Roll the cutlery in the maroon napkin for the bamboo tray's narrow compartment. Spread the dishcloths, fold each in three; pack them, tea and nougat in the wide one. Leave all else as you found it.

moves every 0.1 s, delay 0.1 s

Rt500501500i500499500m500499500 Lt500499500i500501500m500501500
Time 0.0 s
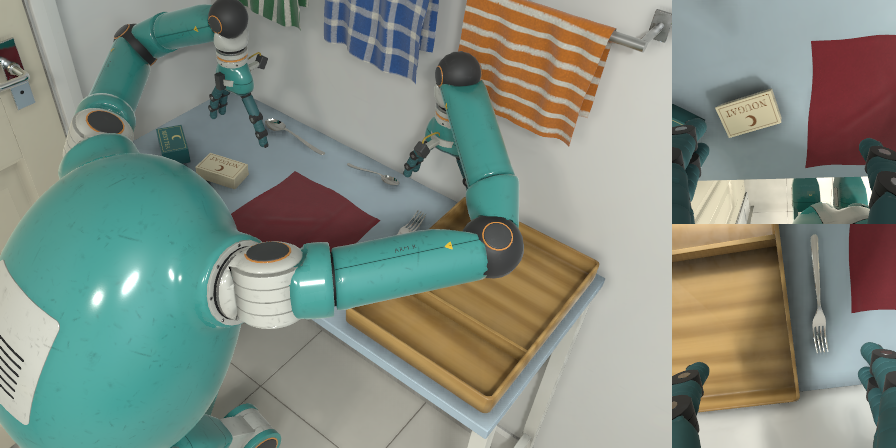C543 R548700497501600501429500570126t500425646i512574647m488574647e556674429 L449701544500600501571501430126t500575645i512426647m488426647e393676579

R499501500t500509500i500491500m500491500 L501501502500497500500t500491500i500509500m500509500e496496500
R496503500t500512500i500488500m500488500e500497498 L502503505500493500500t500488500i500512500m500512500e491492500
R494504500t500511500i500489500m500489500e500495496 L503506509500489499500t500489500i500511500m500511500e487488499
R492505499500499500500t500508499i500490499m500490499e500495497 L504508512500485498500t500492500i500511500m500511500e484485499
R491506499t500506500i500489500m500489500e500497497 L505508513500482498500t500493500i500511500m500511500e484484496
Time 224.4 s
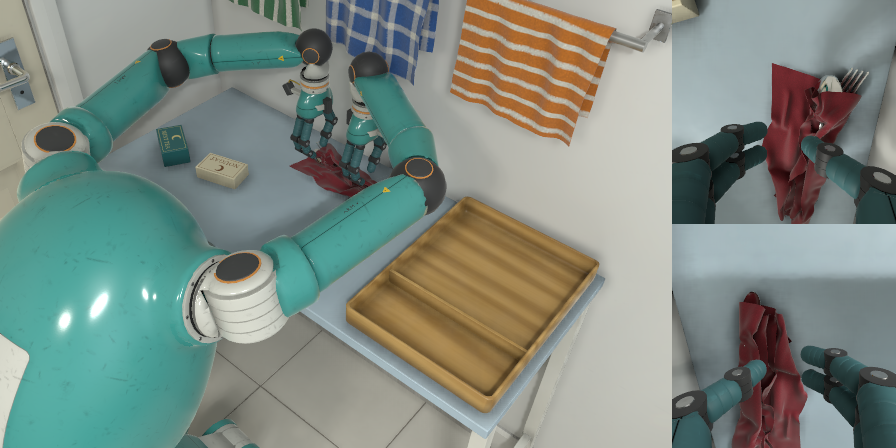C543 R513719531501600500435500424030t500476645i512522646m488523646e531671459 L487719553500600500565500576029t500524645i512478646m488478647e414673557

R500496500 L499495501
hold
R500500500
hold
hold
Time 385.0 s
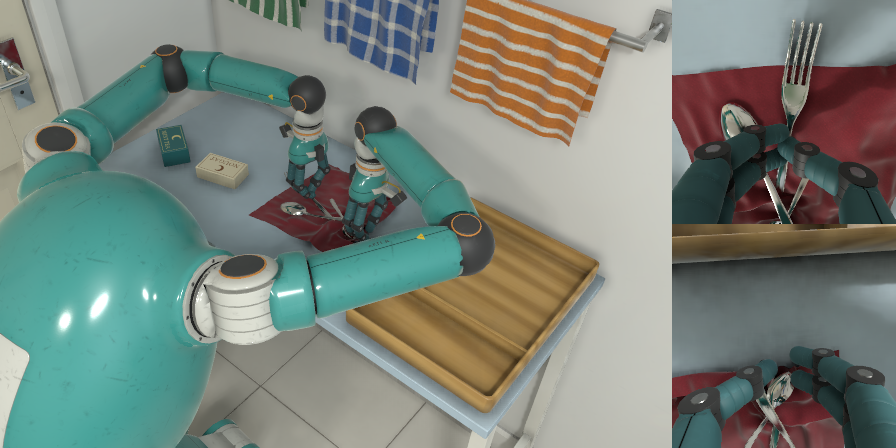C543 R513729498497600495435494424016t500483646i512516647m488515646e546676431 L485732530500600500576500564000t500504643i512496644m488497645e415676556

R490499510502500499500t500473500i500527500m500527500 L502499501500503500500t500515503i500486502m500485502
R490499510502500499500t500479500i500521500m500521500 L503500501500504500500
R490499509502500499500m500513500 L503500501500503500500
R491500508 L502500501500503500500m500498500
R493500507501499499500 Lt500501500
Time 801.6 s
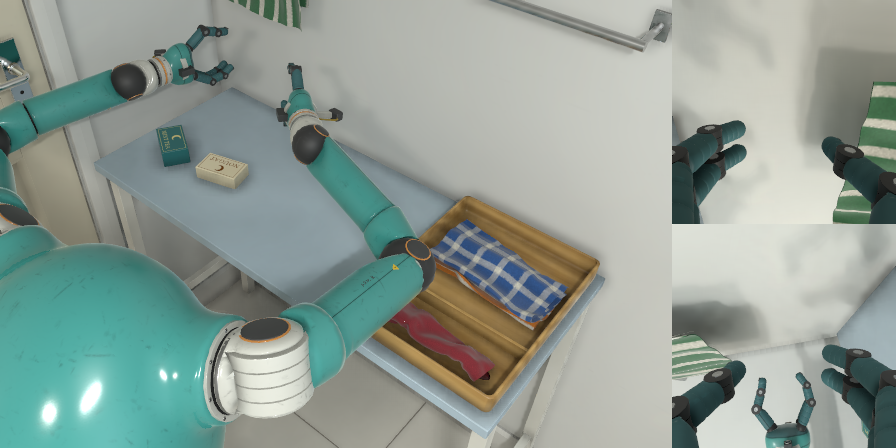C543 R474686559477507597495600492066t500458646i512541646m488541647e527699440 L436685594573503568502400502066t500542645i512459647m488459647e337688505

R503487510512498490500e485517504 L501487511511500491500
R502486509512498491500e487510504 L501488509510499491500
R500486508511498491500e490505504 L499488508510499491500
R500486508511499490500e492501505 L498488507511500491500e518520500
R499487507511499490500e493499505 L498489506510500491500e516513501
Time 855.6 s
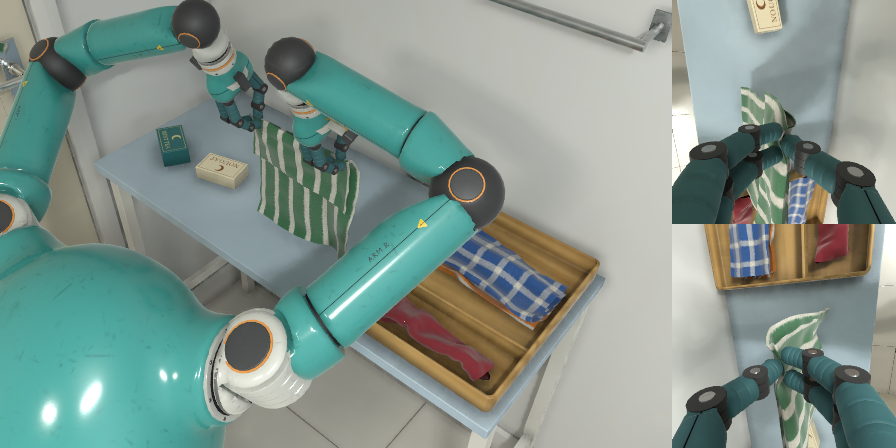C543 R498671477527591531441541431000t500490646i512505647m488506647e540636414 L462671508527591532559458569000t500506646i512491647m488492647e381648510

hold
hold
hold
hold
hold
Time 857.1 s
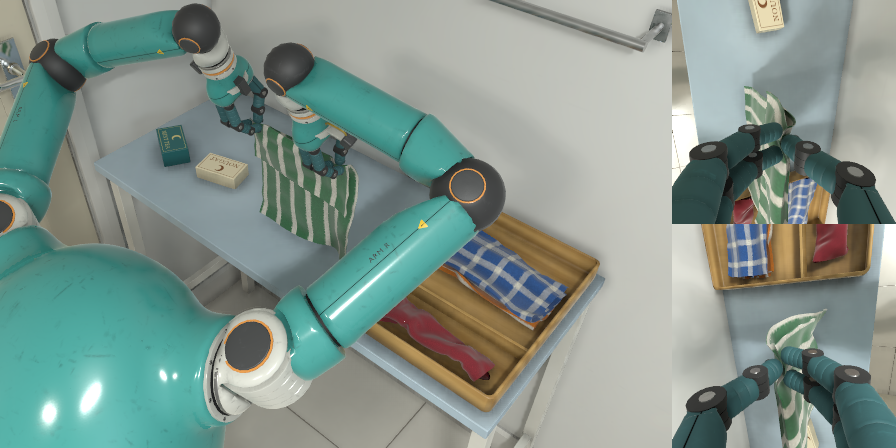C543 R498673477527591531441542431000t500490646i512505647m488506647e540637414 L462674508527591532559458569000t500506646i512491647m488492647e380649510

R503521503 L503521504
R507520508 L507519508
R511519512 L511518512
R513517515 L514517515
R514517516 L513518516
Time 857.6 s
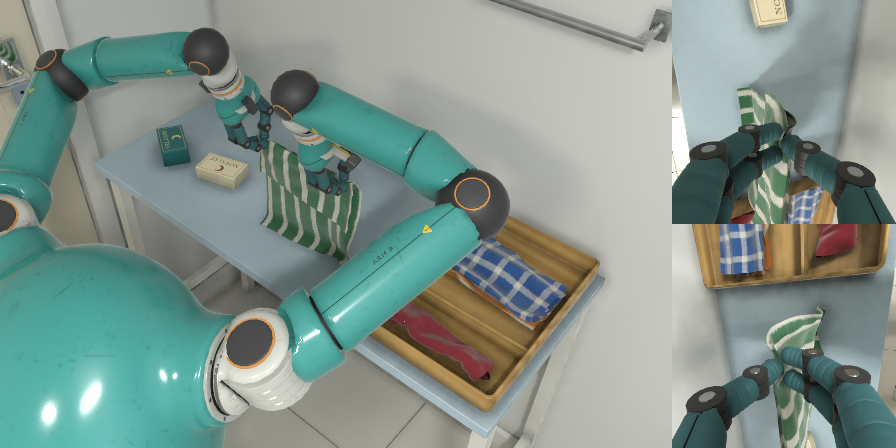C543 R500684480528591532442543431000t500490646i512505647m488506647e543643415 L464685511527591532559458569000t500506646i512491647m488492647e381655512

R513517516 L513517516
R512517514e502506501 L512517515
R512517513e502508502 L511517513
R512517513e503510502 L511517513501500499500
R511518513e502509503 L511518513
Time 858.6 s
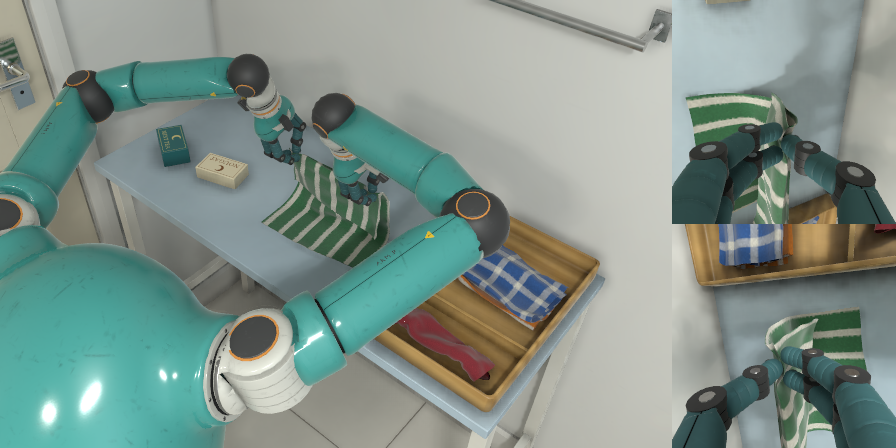C543 R514704496528591532441542431000t500490646i512505647m488506647e545654419 L478704527527591532559458569000t500506646i512491647m488492647e389666513

R509514510 L509514511
R507511508 L507510508
R506508505 L505508506
R503504503
hold
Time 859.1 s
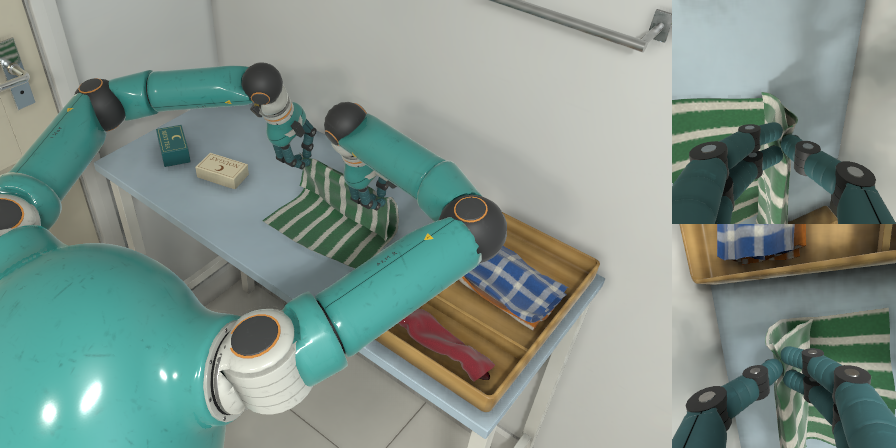C543 R518711501528591532442542431000t500490646i512505647m488506647e545658420 L482711532527591532559458569000t500506646i512491647m488492647e393670513

L500500500
hold
hold
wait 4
R505499506 L505499506
R511499512500501500500 L510498513
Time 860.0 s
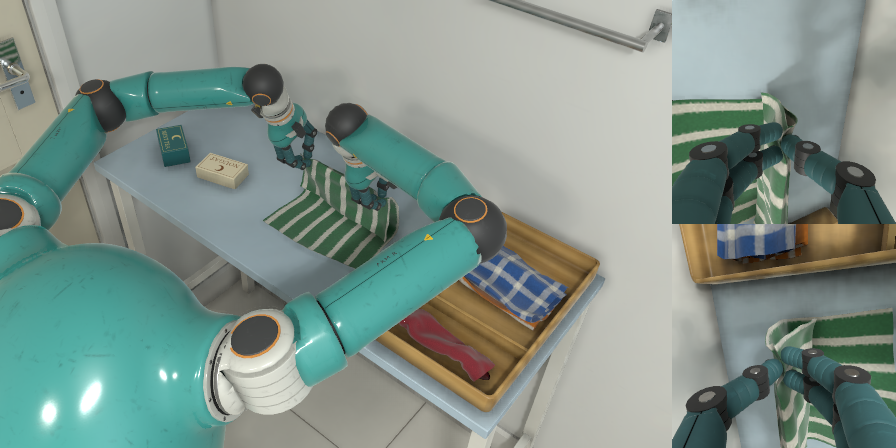C543 R519711502528590532442543431000t500490646i512505647m488506647e545658420 L483712533528591532559458569000t500506646i512491647m488492647e393670513

R512499514 L512499515
R512499513 L512499515
R512499513 L512498514
R511499513 L511498513
R507499508 L506499509
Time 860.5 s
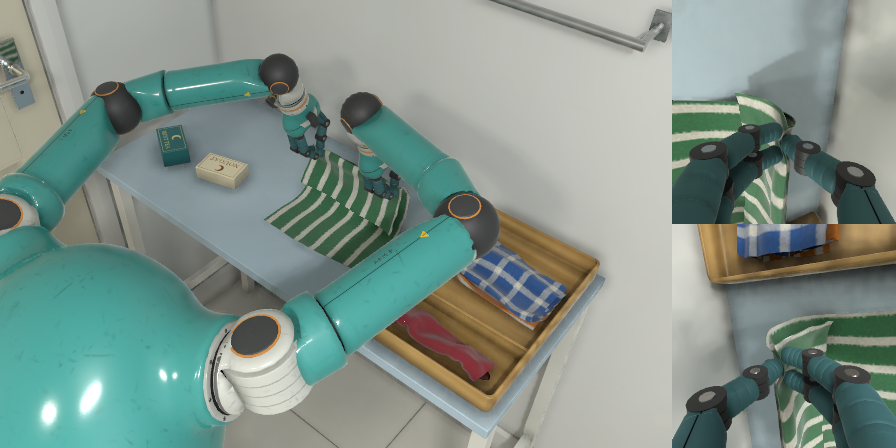C543 R525710509528591532441542431000t500490646i512505647m488506647e544659423 L489711540527591532559458569000t500506646i512491647m488492647e400670511

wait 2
L500500500
R501500500
hold
R501500500
R501500500
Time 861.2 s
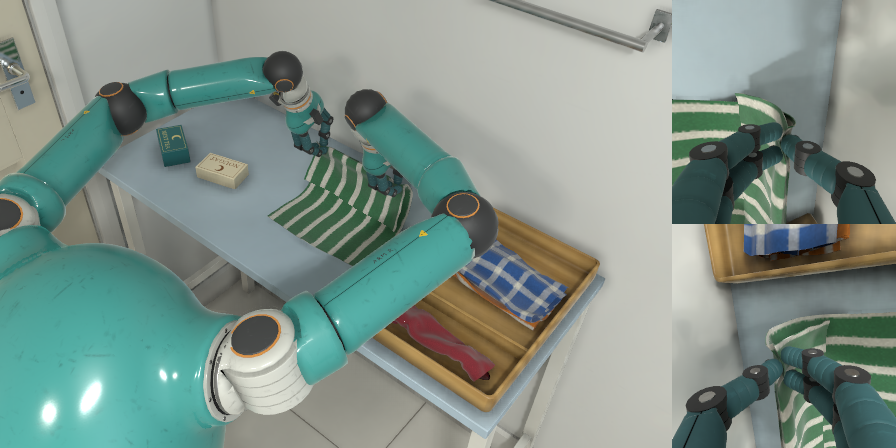C543 R527710511528591532441543431000t500490646i512505647m488506647e543659424 L491711542528591532559458569000t500506646i512491647m488492647e402670510

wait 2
R496501496500500501500 L496501496
R492502492 L492502491
R490504490e503497494 L490504489
R490508490 L491508489
R491514490 L492513491
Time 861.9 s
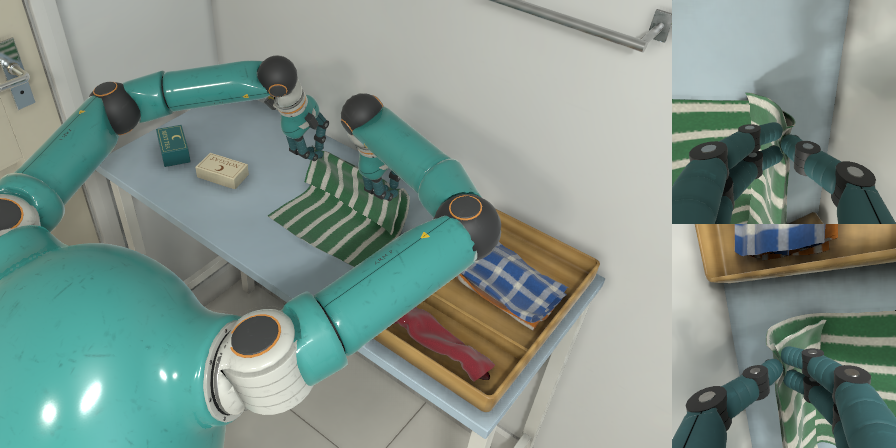C543 R524711508527591532441542431000t500490646i512505647m488506647e544659423 L488712539528591532559457569000t500506646i512491647m488492647e399671511

R493517491500500500500 L493517491
R493517491 L492517490
R490515489501500499500 L491514489500499499500
R489513488 L490514488501500499500
R489513487501500499500 L489513487501500499500e486503503
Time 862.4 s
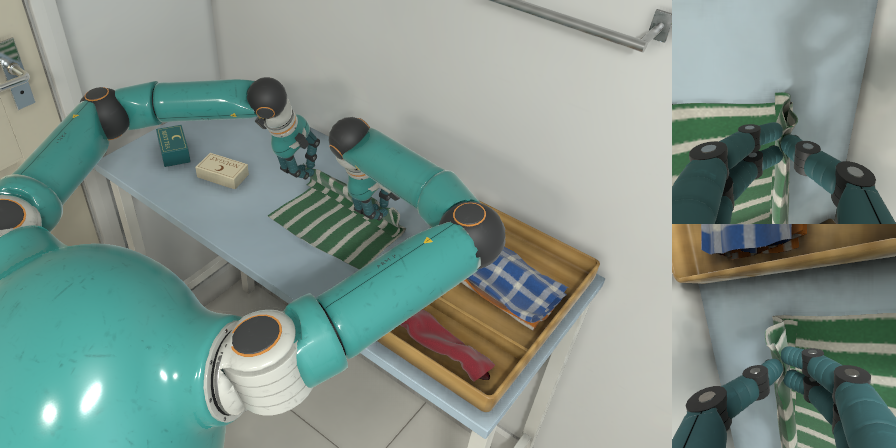C543 R519719502528590533441543432000t500490646i512505647m488506647e546662421 L483720533528590533558457569000t500506646i512491647m488492647e393675513

R489512487 L489513487501500499500
R489512487501500499500 L489512487
R489512487501500499500 L489512487501500499500
R489512487501500499500e500500500 L489511487
R489510487501500499500 L488511486501500499500
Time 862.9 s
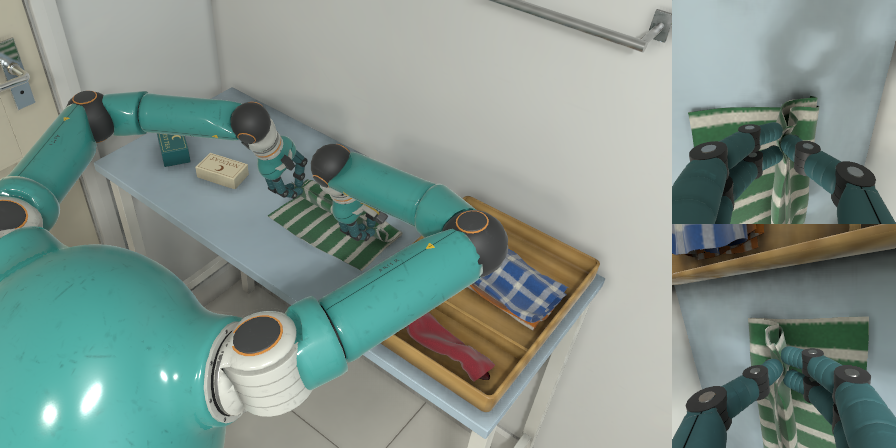C543 R513726495529589535442546433000t500490646i512505647m488506647e547665420 L477727526530589535557454568000t500506646i512491647m488492647e386678514

R488510487501500499500 L488511487501500499500
R489511487501500499500 L489511488501500499500
R491508489501500499500 L491508489501500499500
R493506491501500499500 L493506491501500500500
R494505494501500499500 L495504494501500500500
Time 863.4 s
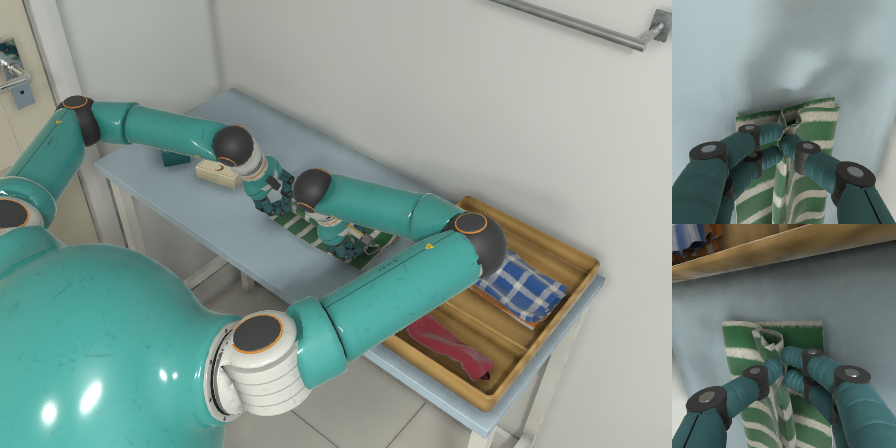C543 R507732488531587537443548434000t500490646i512505647m488506647e547666421 L471732519532587537556451567000t500506646i512491647m488492647e380680515

R497503497 L497503497
L499501499
hold
hold
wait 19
Rt500513494i500490495m500489495 L500500500500500499500t500487493i500509496m500511495
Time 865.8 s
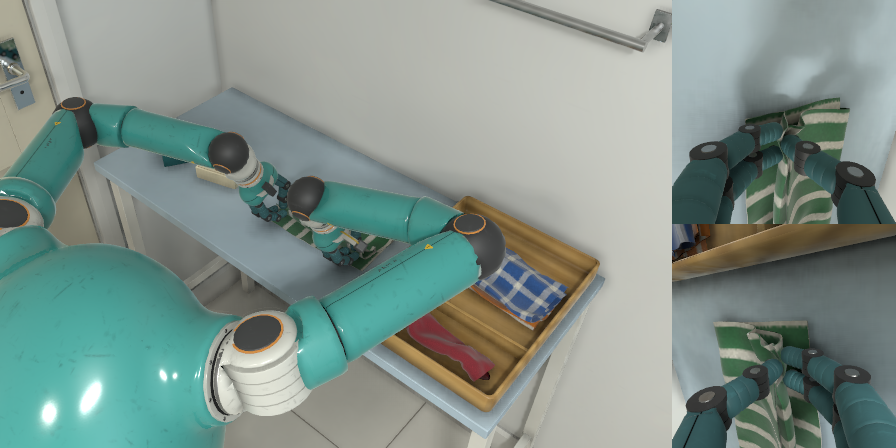C543 R506733487532587538443550434000t500490646i512505647m488506647e547667421 L470733517532587538556451566000t500506646i512491646m488492647e379681515

Rt500505497i500499498m500498498 Lt500497497i500502498m500503497
R500500500500500499500t500494499i500510499m500509499 Lt500509499i500493500m500492499
Rt500489500i500514500m500513500 L500500501501501500500t500514500i500490500m500488499
Rt500487501i500514500m500513500 Lt500515501i500490501m500488501
Rt500493501i500508501 L500501500500500500500t500509501m500493501
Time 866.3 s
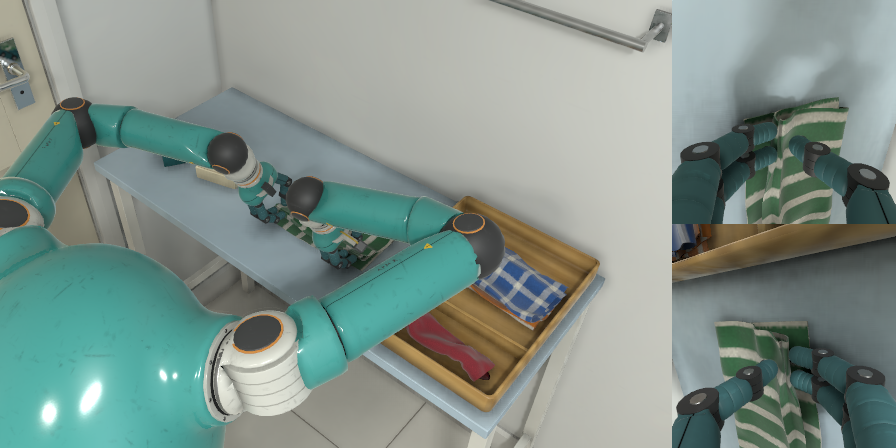C543 R506733487533587538444550434015t500483645i512515646m488515647e547667421 L470733518533586538556450565015t500516645i512484646m488485646e379681515

Ri500503500m500503500 Lt500503500
Li500499500
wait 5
R498498498497501502500 L499498498497500503500
R497496496494501505500 L497496496494500506500
R495493494491500508500 L496493495491500508500
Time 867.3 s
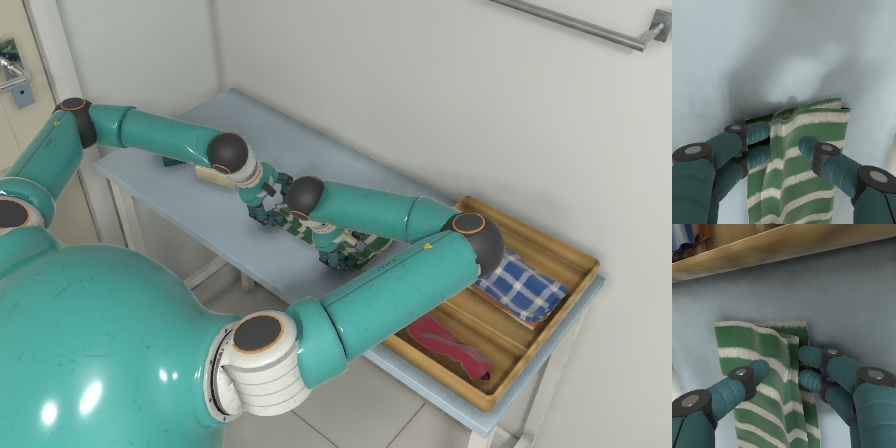C543 R505733486532588536443548434024t500479646i512520646m488520647e546667421 L470733517531588537557452567024t500521645i512480647m488480647e379681515

R495491494489500510500 L495490494488500509500
R497487497489500510500 L497487496488500510500
R499484500490500510500 L500485499490500509500
R501484501492500508500 L501484501492500507500
R501487501494500505500 L501486502494500505500
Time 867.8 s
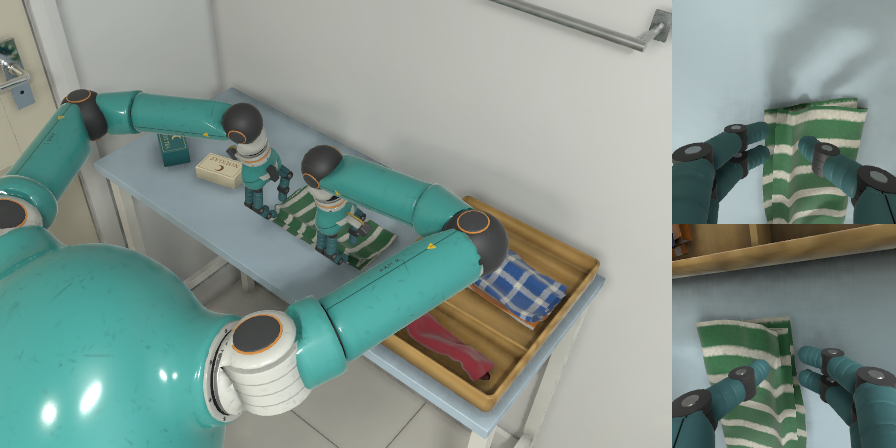C543 R503727484516597519436525427024t500479646i512520646m488520647e547664420 L468728515516597518563476574024t500521645i512480647m488480647e385676514

R500492501 L501492501
hold
hold
R502500504499500501500 L503500503499500501500
R505501508498500502500 L506501507498500502500
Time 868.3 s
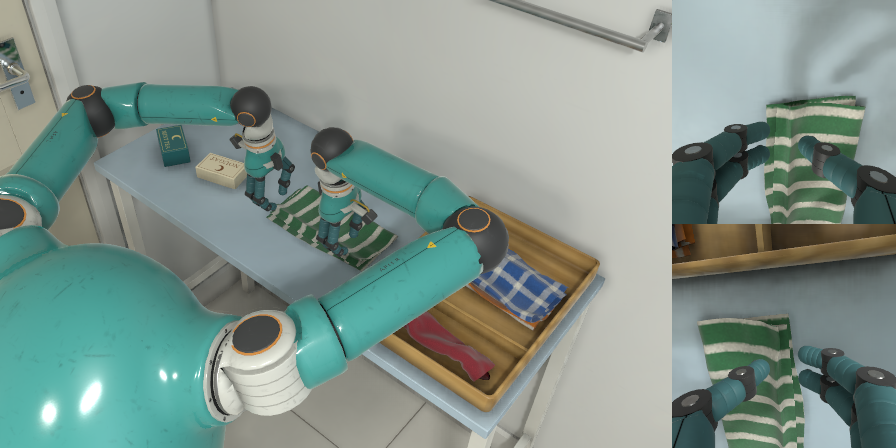C543 R503723484512598514436518426024t500479646i512520646m488520647e547662420 L468724515511598513564483575024t500521645i512480647m488480647e387674514

R507502511497500502500e497498504 L509501510498500502500
R507502514497499502500e495500507 L511502511498500502500e515498497
R507502514497499503500 L511503511497500503500
R508503513497500503500 L511503511497500503500
R508505512497500502500 L510505510497500503500
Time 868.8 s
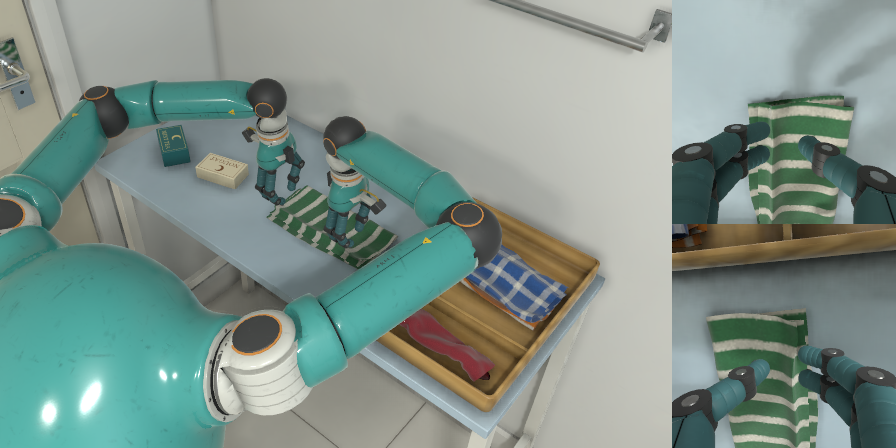C543 R507724490507599508436511424024t500479646i512520646m488520647e545663423 L473724520507599508565489576024t500521645i512480647m488480647e395674512

R508505511497500502500 L510504510498500502500
R508506510497500503500 L509506509498500502500
R508507510498500503500 L509508509498500502500
R507510509498500502500 L508510509498500502500
R506513508498500502500 L506512507498500502500
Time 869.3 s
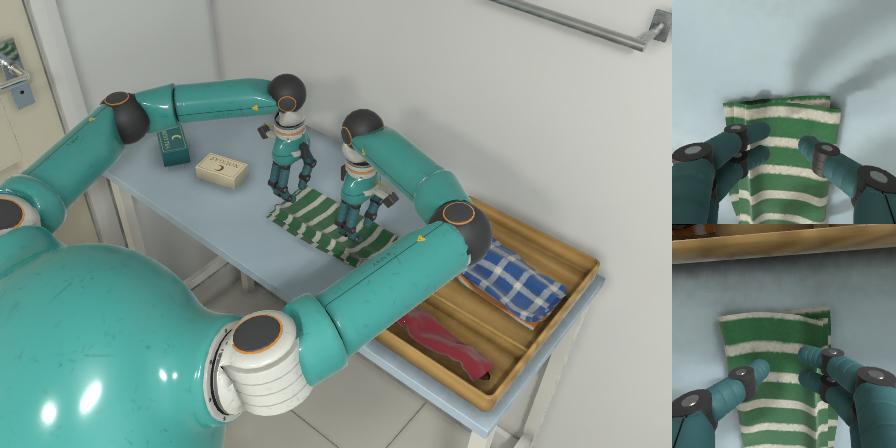C543 R511727496502600502435503424024t500479646i512520646m488520647e543667427 L478728525502600503565497576024t500521645i512480647m488480647e404675510

R504512505 L503513504
R502511501499500500500 L501512501499500501500
R500509500 L500509500
R500507500500500500500 L500507500
R500504500
